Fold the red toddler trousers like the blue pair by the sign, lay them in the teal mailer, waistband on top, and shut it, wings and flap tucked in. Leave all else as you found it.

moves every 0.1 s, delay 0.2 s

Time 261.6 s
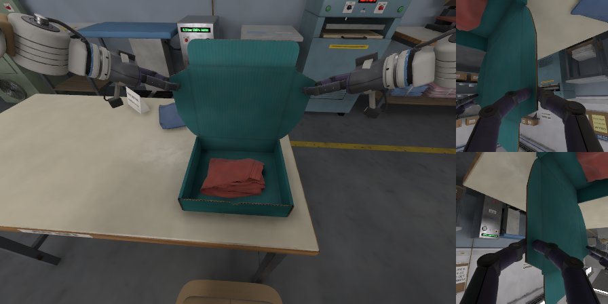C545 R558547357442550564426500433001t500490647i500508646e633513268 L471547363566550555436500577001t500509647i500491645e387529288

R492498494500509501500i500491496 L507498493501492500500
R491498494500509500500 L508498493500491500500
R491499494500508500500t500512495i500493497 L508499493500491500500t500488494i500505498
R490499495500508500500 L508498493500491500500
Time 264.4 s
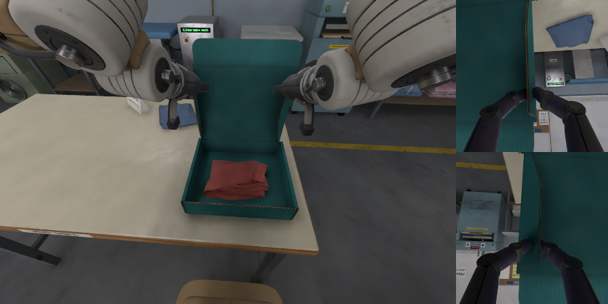C545 R544547353503550587400500503001t500491646i500508647e586486279 L484547357509550586401500510000t500507646i500492646e429497296

L502499499500500500500
hold
hold
Rt500509497i500493497 Lt500492496i500504498
Rt500503499i500497499 Lt500497499i500501500
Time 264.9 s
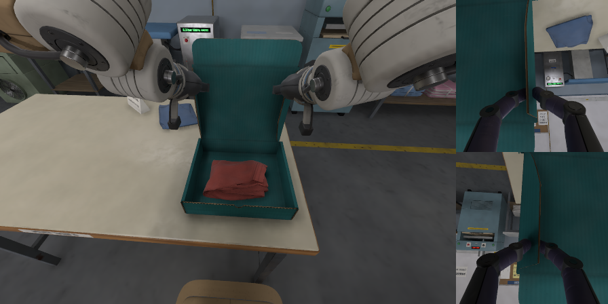C545 R544547353503550587400500503001t500491646i500508647e585486279 L484547357509550586400500510000t500507646i500492646e430497296

Rt500499500i500501500 Lt500501500i500499500
Rt500497500i500503500 Lt500503500i500497500
Rt500496499i500506499 Lt500504500i500495500
Rt500485499i500517500 Lt500517499i500483501
Rt500472498i500527500 Lt500528498i500475501
Rt500461496i500535500 Lt500528496
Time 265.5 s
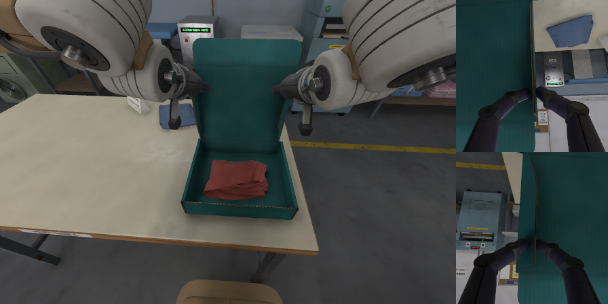C545 R543547353503550587400500503009t500485647i500510647e585485279 L484547357509550586400500510007t500514647i500490646e430497296

Rt500461494i500528500 Lt500521496
Rt500478497 L500498498t500506499
Rt500499501 Lt500495502
Rt500510504 Lt500491503
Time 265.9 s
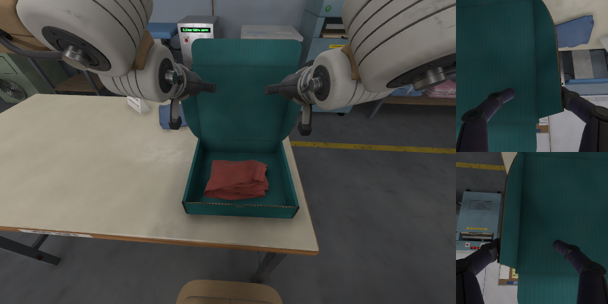C545 R543547353503550587400500503079t500446644i500543647e585486279 L485547357509550586401500510060t500544644i500467647e430497296

Rt500510503 Lt500490502
Rt500506502 Lt500492501
Rt500504501
Rt500503501 Lt500496500
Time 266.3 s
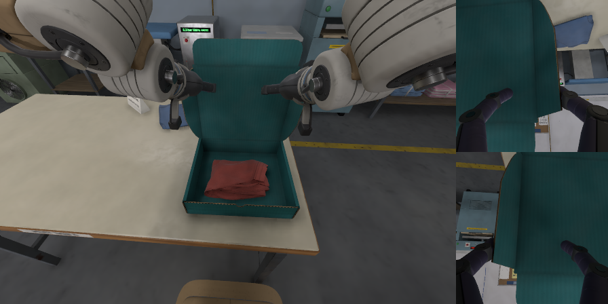C545 R543547353503550587400500503087t500446645i500550647e585486279 L485547357509550586401500510057t500539646i500465647e430497296

Rt500503500
hold
Lt500499500
hold
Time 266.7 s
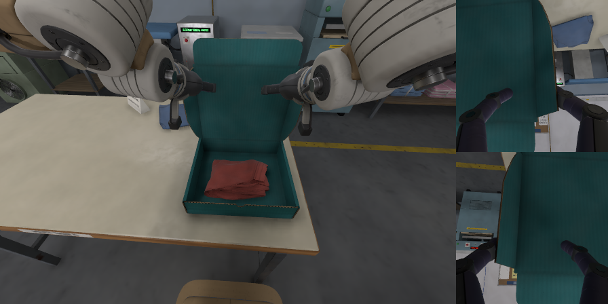C545 R543547353503550587400500503084t500449646i500550647e585486279 L485547357509550586401500510053t500534647i500465647e430497296

Lt500500499
hold
Rt500499500 Lt500501499
hold
Lt500501500
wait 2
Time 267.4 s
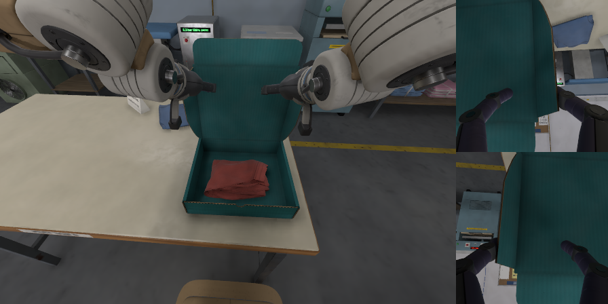C545 R543547353502550587400500503083t500450646i500550647e585486279 L485547357509550586401500510054t500535646i500465647e430497296

R502497499500500503500t500501500 L499497499499500497500t500513500i500488500
R503495499499499507500 L499496499498501494500t500518500i500486500e487498497
R504495499498499509500 L498495499497501492500e483495494
R505494498498499509500 L498494499497501491500t500505500e482494492
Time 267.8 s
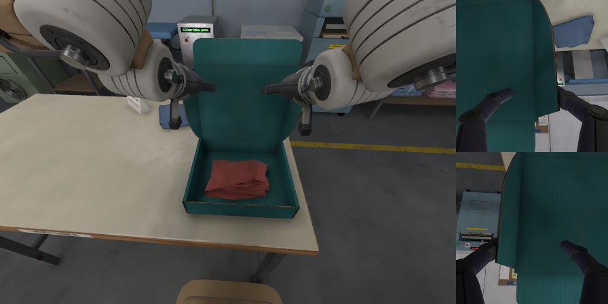C545 R543547353502550587400499503084t500449646i500550647e586486279 L485547357510550586401502510058t500538646i500463647e429497296

R505494498498498510500 L498494499497502490500t500499500e480497493
R506494499498498511500 L498494499497502489500e478502495
R506494499498498511500 L497493499496502489500
R506494499498498512500 L497493500496502488500
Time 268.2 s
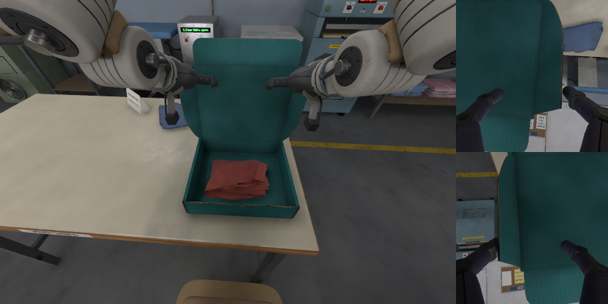C545 R545545353493552585401485501083t500450646i500550647e595487277 L484545358518552584402515512084t500552646i500451647e422494292

R506493500498498513500 L497493500496502487500
R507494500498498513500 L497494500496502487500e475518502
R507493500498497514500 L497494500496502487500
R507493500497497515500 L496494500496502486500
